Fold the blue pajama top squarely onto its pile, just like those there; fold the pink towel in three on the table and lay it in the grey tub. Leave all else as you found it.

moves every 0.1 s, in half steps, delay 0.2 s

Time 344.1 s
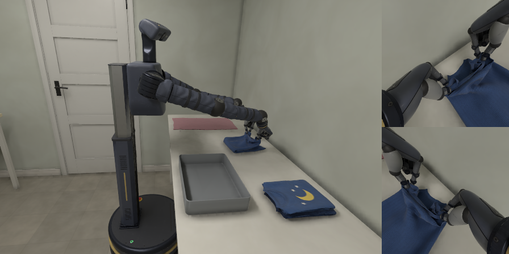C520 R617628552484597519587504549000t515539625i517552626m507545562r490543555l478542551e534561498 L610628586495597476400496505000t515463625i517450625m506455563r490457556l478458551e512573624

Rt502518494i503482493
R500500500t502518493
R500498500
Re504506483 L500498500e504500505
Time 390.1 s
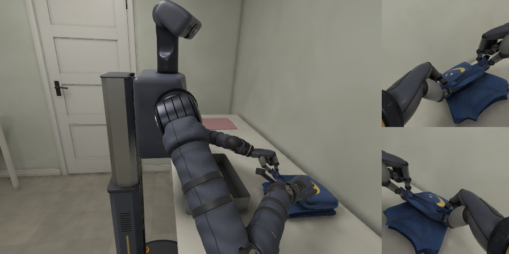C520 R607621411535580548578446533000t513538624i516556625m507545563r490543556l478542551e525588315 L600621446550580468416554502000t516465624i517449625m506455563r490457556l478458551e506605526

hold
L500500500
hold
hold
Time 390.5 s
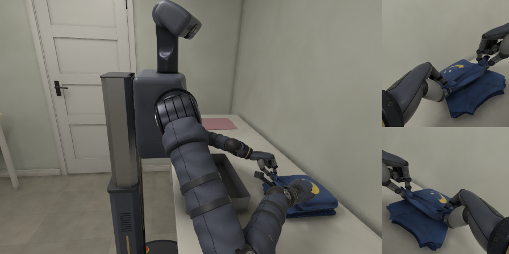C520 R606624411535581548578447532000t513538624i516556625m507545563r490543556l478542551e524589316 L600624446549581468415553502000t516465624i517449625m506455563r490457556l478458551e505605526

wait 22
R497506500499500502500 L497506500
R494514501e503498500 L494514501500500503500
R493520500498500503500 L494520501499500504500
R491522499497502505500 L494522501499502504500
R491522499498502506500 L493524500500502507500e501496506
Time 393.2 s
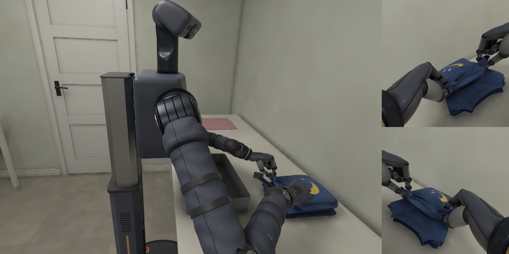C520 R605627411533582547579448533000t513538624i516556625m507545563r490543556l478542551e524589316 L599627446548582468414551502000t516466624i517449625m506455563r490457556l478458551e504605526

R490522500498500506500 L491524499500500507500e504496505
R493522500497500508500 L493520500500500507500e502498501
R496520499497500508500 L494518501501500508500e499500502
L496514502
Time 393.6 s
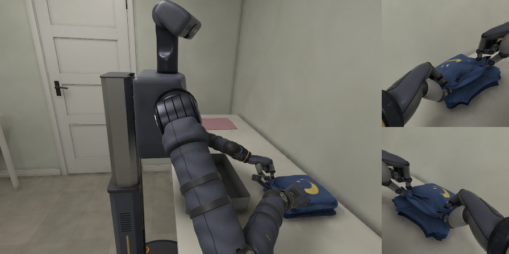C520 R603631411530584546582452533000t513538624i516556625m507545563r490543556l478542551e524589316 L597631446544584467412547503000t516466625i517449625m506455563r490457556l478458551e504605526

R498510499498500503500t506530486 L497512500
hold
hold
R501506498 L500510500t503468486
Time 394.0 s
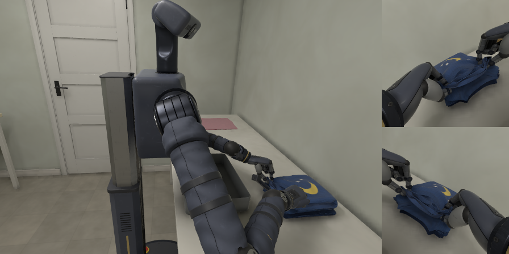C520 R603632411529584545582454533000t513537624i517556625m507545563r490543556l478542551e525589316 L597631446543584468411546503000t516466625i517449625m506455563r490457556l478458551e505605526

R501504498t505524490i504477489m500500502r500500501l500500501 L500506500t502474490i505525487m500500502r500501502l500500501
R500502500t503506497i501494497m500500504r500497503l500499503 L500504500t501491496i501502498m500501506r500503503l500501503
R498500499t502491500i499509500m499500506r500498506l500499505 L500502500t499506500i498484501m500503508r500502508l500501505
R498498499t502488500i498512500m499499509l501498507 L497498500t500510500i498480501m500501508r500501505l501502507
R497496498t502488500i498513500r500500503 L496496499t499512501i498484499m500501504r500500503
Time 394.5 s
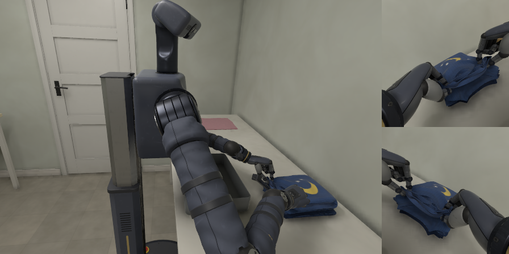C520 R603631411529585545582454533000t513535624i516557625m507545566r490541558l478541553e525588315 L597631446542585468411545503000t516465624i517446626m506456567r490459558l478459553e505605526

R487498498499500502500t501490500i499510500m500499504r500500502l501499503 L487498498t499511500i499492498m500500502r500500502l501501503
R475500497i500503500r500500502 L475500497500500503500t499508500i500500499m500499502r500500502
R468500497499500504500t500495501i500499501m500500501r500500502l500500501 L466502496501500506500i500502500r500500502l500500501
R463500496498500506500t500505500i501495499r500500502 L463502494501500506500t500496500r500500502
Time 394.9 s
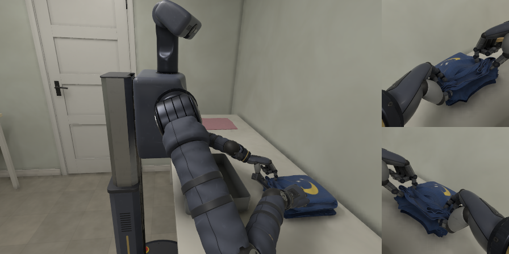C520 R601631411528585544583455534018t516524624i515571625m506543574r490540563l479539559e523588314 L595631446542585468411545503017t515475624i515429625m506457573r490460564l479461559e503605527

R459500496497500505500t501515497i502488497m500500497r500500499l500500498 L460500494499500504500t501485498i501508498m500500498r500500499l500500499e484498509
R456498496497500505500t501518496i502487496r500500497l501500497 L457496495499500504500t502477495i502515496m500500497r500500497l501500497
R457494495498500506500t501513497i501490498m500500497 L457494495500500507500t500499500i500502500m500500501r500500501l501500500
R462488495497500508500t499490503i498508503m500500502r500500502l500500502 L461488493500500510500t499510502i499494502l500500501
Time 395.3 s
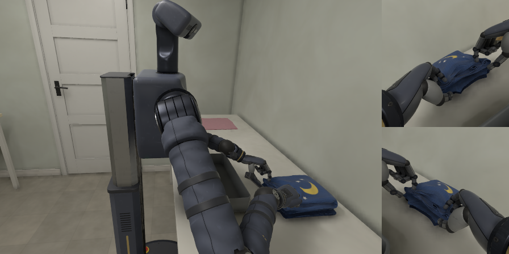C520 R592631410525587543584459534007t516532622i517563623m506543572r490540564l479539558e520586311 L586631445539587468409541503008t515469623i516435624m507457573r490460564l479461559e500605529

R471472497495500511500r499501503l500500502 L472472495501500513500r500500502
R481456496494500513500r499501503 L481456496501502516500r500500501
R490450498491498513500m500500501r500500502l500500501 L490450500504504515500
R498452499489496512500m500500501 L498452503508504513500
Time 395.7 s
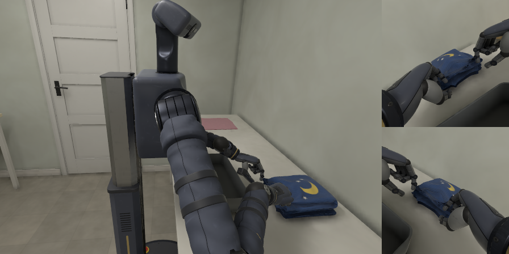C520 R585626409519589541587465535013t515527624i515567626m506543573r490540565l479539559e520581308 L579627444532589468406534503014t515473624i515432625m507456574r490460566l479461559e501604530

R505454496486496510500 L503454507511506512500e551474507
R509454494487496508500 L506454509511508512500e555470509
R514456490487494508500 L511456512511508512500e550468508
R515458489487494508500 L515458513509506511500
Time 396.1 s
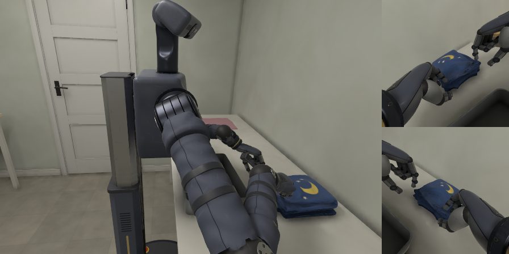C520 R584616408511594533589475539016t515525625i515569626m506543574r490540566l479539560e528574307 L578617445522594473403525508016t515475624i515432625m507456575r490460566l478461559e511599531

R519458487487496508500 L519458515509506511500
R523460484488496506500 L520460517509506511500
R528464485488496506500 L523462519508506510500
R529466486488498506500 L526466518508506510500
